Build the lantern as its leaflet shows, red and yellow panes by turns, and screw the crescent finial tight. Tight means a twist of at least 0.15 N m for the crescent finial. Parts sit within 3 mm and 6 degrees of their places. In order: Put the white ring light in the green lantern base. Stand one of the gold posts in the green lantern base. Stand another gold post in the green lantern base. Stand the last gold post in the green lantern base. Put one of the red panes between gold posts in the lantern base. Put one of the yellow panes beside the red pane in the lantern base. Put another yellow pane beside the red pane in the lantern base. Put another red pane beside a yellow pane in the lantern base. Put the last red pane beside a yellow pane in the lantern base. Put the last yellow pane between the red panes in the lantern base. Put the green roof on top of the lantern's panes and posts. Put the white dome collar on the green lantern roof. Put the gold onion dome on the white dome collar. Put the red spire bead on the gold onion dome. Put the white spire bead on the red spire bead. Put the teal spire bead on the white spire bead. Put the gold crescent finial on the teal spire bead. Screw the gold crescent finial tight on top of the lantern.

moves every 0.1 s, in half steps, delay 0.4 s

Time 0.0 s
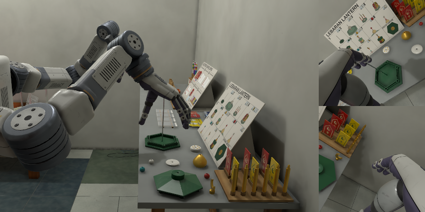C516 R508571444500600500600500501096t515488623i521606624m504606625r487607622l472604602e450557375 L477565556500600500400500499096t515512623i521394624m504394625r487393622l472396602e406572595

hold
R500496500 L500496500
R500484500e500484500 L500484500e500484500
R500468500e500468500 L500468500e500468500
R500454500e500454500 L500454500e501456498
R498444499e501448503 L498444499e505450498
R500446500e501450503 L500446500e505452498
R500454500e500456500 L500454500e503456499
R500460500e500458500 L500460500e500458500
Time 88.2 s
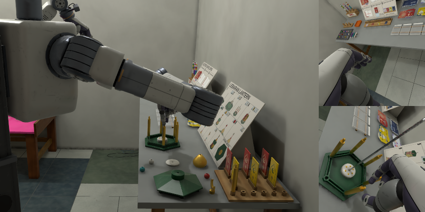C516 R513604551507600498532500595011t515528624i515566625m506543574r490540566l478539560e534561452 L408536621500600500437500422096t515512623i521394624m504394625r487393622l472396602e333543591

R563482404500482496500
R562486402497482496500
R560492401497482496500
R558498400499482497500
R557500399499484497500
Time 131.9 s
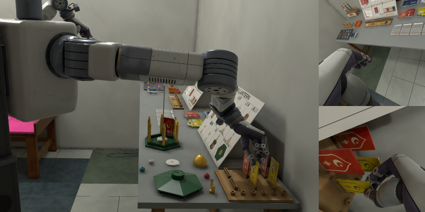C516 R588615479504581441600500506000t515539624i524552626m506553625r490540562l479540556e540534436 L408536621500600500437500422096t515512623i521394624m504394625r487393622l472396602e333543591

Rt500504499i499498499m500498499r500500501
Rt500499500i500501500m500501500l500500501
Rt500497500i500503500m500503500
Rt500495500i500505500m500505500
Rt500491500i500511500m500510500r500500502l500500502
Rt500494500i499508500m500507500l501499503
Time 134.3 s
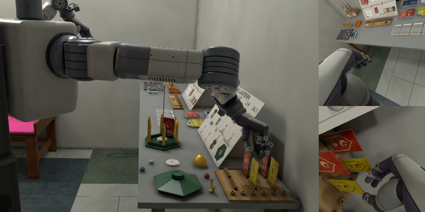C516 R588607479503584445600500505017t515530624i524563626m506563625r490540566l479539559e540532431 L408536621500600500437500422096t515512623i521394624m504394625r487393622l472396602e333543591

hold
R500500500
hold
R500502500
hold
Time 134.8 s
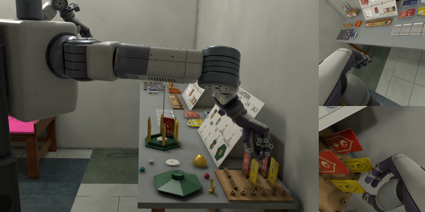C516 R588608479503586450600500506017t515530624i524563626m506563625r490540566l479539559e539531429 L408536621500600500437500422096t515512623i521394624m504394625r487393622l472396602e333543591

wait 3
R499514502502498501500t500501500i500499500
R500524504
R500530504t500506499i500497499m500498499r500500499l500500499
R501526503t500501500i500499500m501500500r501500500l501500500
R500518500m500499500
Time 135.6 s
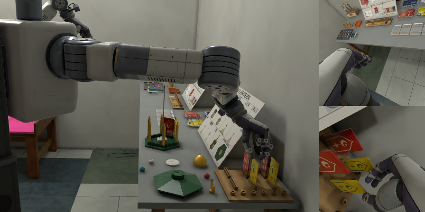C516 R588609479503586450600500506017t515530624i524563626m506563625r490540566l479539559e539531429 L408536621500600500437500422096t515512623i521394624m504394625r487393622l472396602e333543591

Rl500500501
hold
Rt500505500i500495500m500496500r499500500
Rm500496500
Rt500505500i500494500m500496500
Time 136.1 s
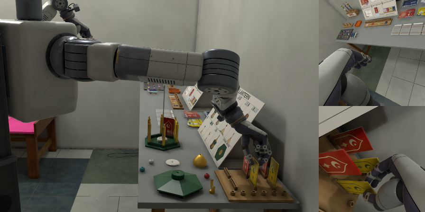C516 R588615480503587450600501506013t515533624i524561625m507562625r491540566l479539559e539534431 L408536621500600500437500422096t515512623i521394624m504394625r487393622l472396602e333543591

Rt500505500i500494500m500495500
Rt500504500i500494500
Rt500505500m500495500
Rt500502499m500499500
Rt501509497i499495498m500497499r500501499l501500499
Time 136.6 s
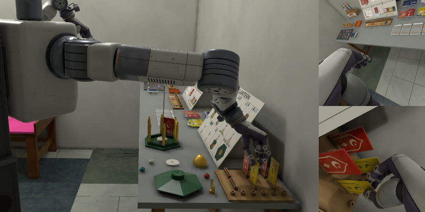C516 R588615480503587450600500506004t515537624i524556626m506557625r490540566l478539560e539534431 L408536621500600500437500422096t515512623i521394624m504394625r487393622l472396602e333543591

Rt502516494i498492497m499495497r500500497l501500497
Rt502519493i497490496m499493496
Rt502518493r500500497l501500497
Rt502518493i497489496m500493496r500500497l501501497
hold
Rr500500497l500500498
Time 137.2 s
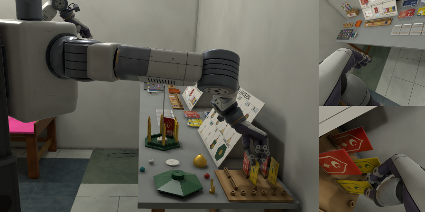C516 R588615479503587450600500506000t515540625i524553626m506553625r490540564l479539558e539534431 L408536621500600500437500422096t515512623i521394624m504394625r487393622l472396602e333543591

Rr500501497l500500498
hold
R500498500r500501497l500501498
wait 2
R500500500r500501499l500501499
Rt501509497i499495498m499496498
